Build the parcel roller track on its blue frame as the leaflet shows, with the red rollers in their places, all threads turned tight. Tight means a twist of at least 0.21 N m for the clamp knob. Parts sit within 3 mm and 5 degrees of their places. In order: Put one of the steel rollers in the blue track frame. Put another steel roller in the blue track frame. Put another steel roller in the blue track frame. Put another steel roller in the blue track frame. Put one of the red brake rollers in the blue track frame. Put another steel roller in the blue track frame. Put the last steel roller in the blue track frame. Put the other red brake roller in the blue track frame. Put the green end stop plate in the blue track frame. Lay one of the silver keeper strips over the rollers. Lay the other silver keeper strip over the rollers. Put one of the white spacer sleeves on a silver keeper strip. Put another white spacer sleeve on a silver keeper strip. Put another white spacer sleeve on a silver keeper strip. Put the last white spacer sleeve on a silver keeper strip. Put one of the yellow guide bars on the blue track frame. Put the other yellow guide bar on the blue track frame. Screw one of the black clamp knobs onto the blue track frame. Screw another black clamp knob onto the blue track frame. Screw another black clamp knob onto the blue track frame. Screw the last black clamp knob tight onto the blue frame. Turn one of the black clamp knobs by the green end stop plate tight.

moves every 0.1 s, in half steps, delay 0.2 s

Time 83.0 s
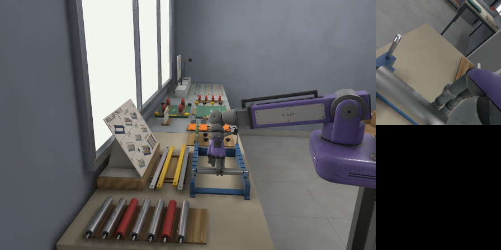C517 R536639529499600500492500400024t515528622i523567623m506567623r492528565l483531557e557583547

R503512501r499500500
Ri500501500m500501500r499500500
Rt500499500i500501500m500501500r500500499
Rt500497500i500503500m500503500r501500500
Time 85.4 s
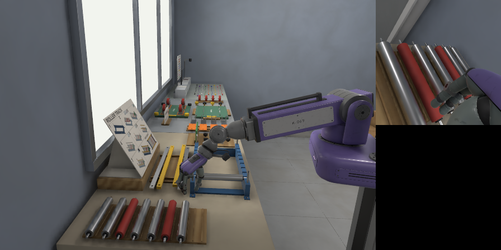C517 R502637484495600502408496461036t515522622i523573623m506573623r491531578l482532570e553582499

R476510430496550508500
R483522459498530505500
R492524484499514503500
R499516498
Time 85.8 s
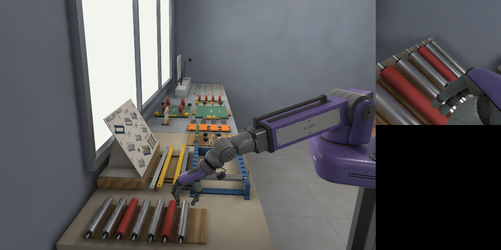C517 R498638466491600502400491502036t515522622i523573623m506573623r491531578l482532570e554585476

hold
hold
hold
R501512502
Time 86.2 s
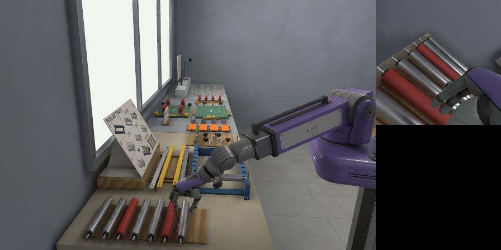C517 R497642464490599502401489508036t515522622i523573623m506573623r491531578l482532570e553588472

R501526502498498501500
R501540502
R501544502t500502500i500497500m500499500
R501540502t500506500i500494500m500495500
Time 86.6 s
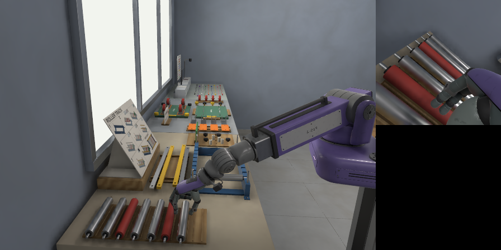C517 R496646464489599501401489507036t515522622i523573623m506573623r491531578l482532570e553590472

R501526502i500494500m500492500
R501512502t500505500i500494500m500495500
R501504502t500499500i500494500m500495500
Rt501509497i500495499m500497498r500500498
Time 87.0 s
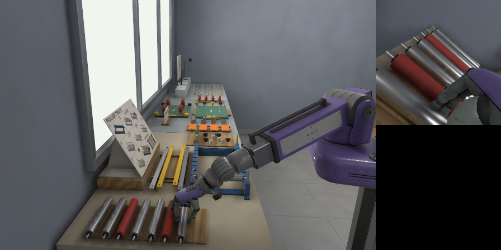C517 R496653464489599501401489507028t515525622i523568623m506568623r491531578l482532570e552597473

Rt502519494i499491498m500493497r500499496l501499497
Rt503526490i498488496m500490495
R501488502r500499496l502499496
R501468502t503525491i498487497m499489496r500499496l502500496
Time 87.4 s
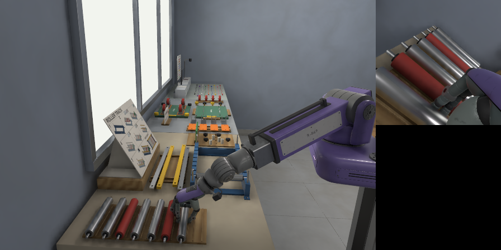C517 R496653464489599501401489507025t515526622i524566623m506566622r491531577l482532568e552597473

R505440507500498500500m499488496r500499496l502500496
R509410514500494500500r500499496l501499496
R510398528502484499500r500499496l500499496
R509402548503470497500
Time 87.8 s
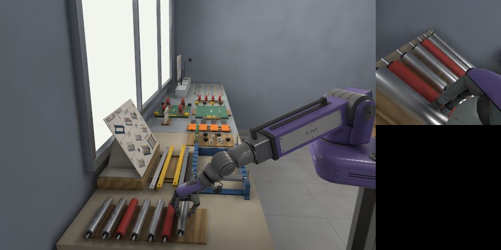C517 R497645464490599501401490506024t515527622i523566623m506566622r492530573l484531563e553593473

R508428572502456495500t502524491r500499496l500500497
R505454594504446494500r500499496
R510474607503440497500
R522482616503436497500r500500496l500501499
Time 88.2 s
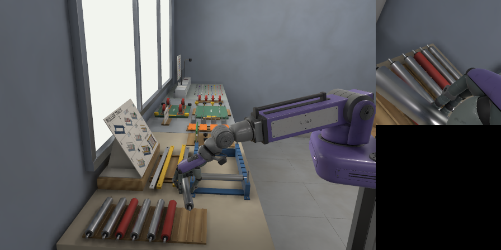C517 R499628475492600501402492483024t515527622i523566623m506566623r492528569l483530559e554577485

R539484622503436497500
R556484622503436497500
R574484618502436495500
R587486613502436495500
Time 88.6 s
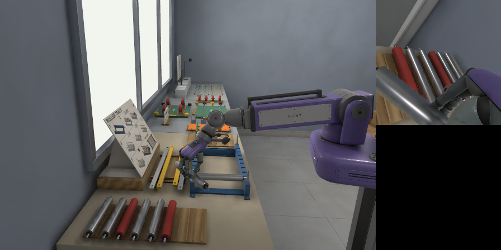C517 R504625498494600500418495443024t515527622i523566623m506566623r492528565l483531557e553573511

R595486605504436492500
R599486600504438492500
R592492598504438492500
R573506599501438491500
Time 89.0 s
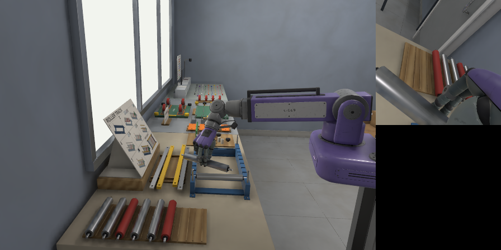C517 R522622520496600500451498413024t515527622i523566623m506566623r492528565l483531557e557570535

R551534586501448491500
R531570561502466493500
R518582532502482495500r500501498l501500500
R507570514
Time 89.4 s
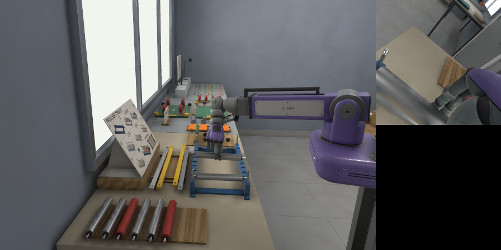C517 R535625537498600499487499401024t515527622i523566623m506566623r492528565l483531557e558571553

R504540505501498497500
hold
hold
hold
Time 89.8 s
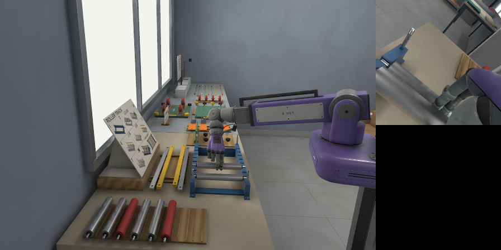C517 R536638540500600499492500400024t515527622i523566623m506566623r492529564l483531556e556582556

hold
R502516499501500502500
R502534499t501518495i499490498m500491497
R502538499501500502500t500506498i500496499m500497499r500500499
R503528501t500499500i500501500m500501500r500500501
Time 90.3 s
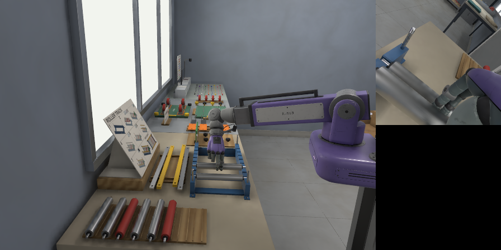C517 R537639540500600500492500400024t515527622i523566623m506566623r492529564l483531556e556583556

R503514501r499500500
Ri500501500m500501500r500500499
Rt500500499i500501500m500502500r500500499
Rt500498500i500503500m500504500
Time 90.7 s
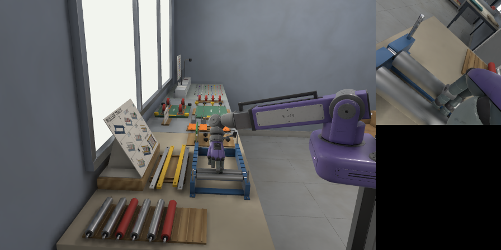C517 R537645540499600500492500400027t515525622i524568623m506567623r492529565l483531556e557588556

Rt500495500i500506500m500507500r500500503l500499503
Rm500509500r499501506l499500505
Rt500498500i500502500m500509501l499501510
Rm500510501
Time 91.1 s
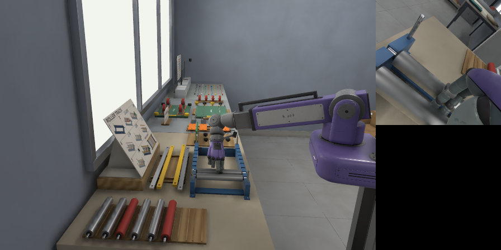C517 R537645540499600500492500400031t515523622i524571623m506568622r492529566l483531557e557588557

R501494497t500501500m500511502r500501503l500500503
R499474496m501511502r500501503l500500505
R493454488502504499500m501511502r500501503
R475442467500518500500m501507502r500501503l500501505
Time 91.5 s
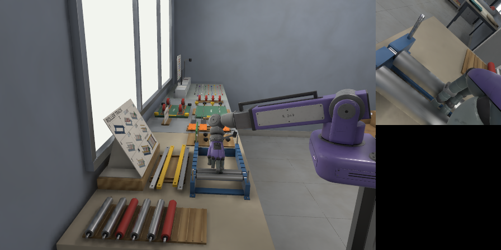C517 R537645541499600500492500400035t515521622i524573623m506570621r492530573l482531565e557588557

R454444445500534500500m500502501r500501503
R435468422500546500500m500495500
R424492411500554500500m499493499
R419504404498558501500m500494499
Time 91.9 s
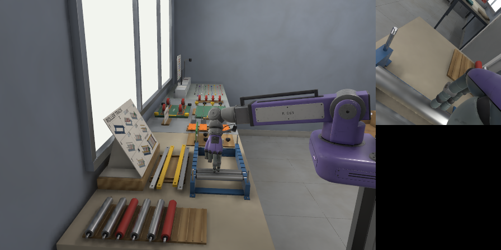C517 R532635534500600500481500402040t515522622i524573623m507581624r492531577l482532570e556580551

R419506404499560503500
R419506404499560503500
R419506402499560503500m500499500
R419506402500560504500
